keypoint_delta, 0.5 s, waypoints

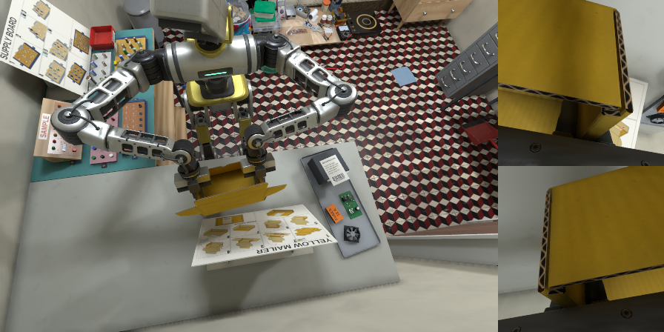R -151 795 144, 13 85 -51, 97 0 26, 9. L 63 793 194, 14 85 -52, 97 0 26, 9. Base. Camera 935, 3 95 32, 100 -3 0

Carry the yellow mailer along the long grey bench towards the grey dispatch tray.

R501500501505499498496499495 L501500500495501501503502504 B500500660
